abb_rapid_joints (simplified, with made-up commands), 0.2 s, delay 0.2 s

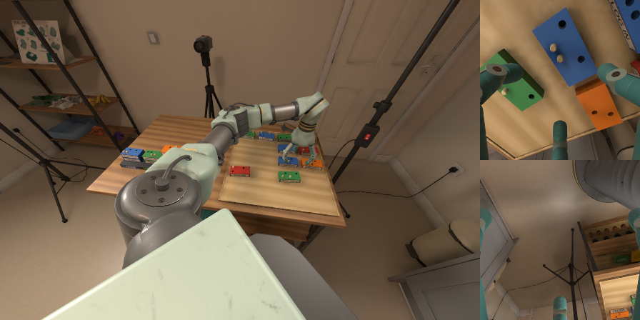R joints 106 56 -69 134 -111 137 122, 312 -248 295, 0 0 -100, 0 100 0, 142, tips 0 -82 147, 71 41 147, -71 41 147. L joints 73 44 -68 76 -145 120 33, 571 345 80, -1 0 -100, 70 71 -1, 86, tips 0 51 147, 44 -26 147, -44 -25 147. Torso joints 339. Base. Head 55 45. Camera 72 67 576, 40 58 -71, 82 -57 0
T_ROB_R: MoveAbsJ [105.9,56.3,-69.1,133.8,-110.6,136.8,122.3], v10, fine, tool0;
T_ROB_R: g_MoveTo 142.1;
T_ROB_R: Set_thumb [0.0,-81.8,146.7];
T_ROB_R: Set_index [70.7,40.8,146.7];
T_ROB_R: Set_middle [-70.7,40.8,146.7];
T_ROB_L: MoveAbsJ [73.4,44.2,-68.3,75.8,-144.6,119.8,33.0], v10, fine, tool0;
T_ROB_L: g_MoveTo 85.9;
T_ROB_L: Set_thumb [0.0,51.4,146.9];
T_ROB_L: Set_index [44.0,-25.5,146.7];
T_ROB_L: Set_middle [-43.8,-25.2,146.8];
Set_torso [339.1];
Set_base [0.0,0.0,0.0];
Set_head [55.0,45.0];

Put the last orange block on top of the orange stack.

T_ROB_R: MoveAbsJ [105.9,56.3,-69.0,133.9,-110.5,136.8,122.5], v10, fine, tool0;
T_ROB_L: MoveAbsJ [77.8,29.8,-73.5,53.2,-141.2,112.1,30.1], v500, fine, tool0;
T_ROB_L: g_MoveTo 86.3;
T_ROB_L: Set_thumb [0.0,52.4,146.9];
T_ROB_L: Set_index [44.0,-25.7,146.6];
T_ROB_L: Set_middle [-44.1,-25.3,146.8];
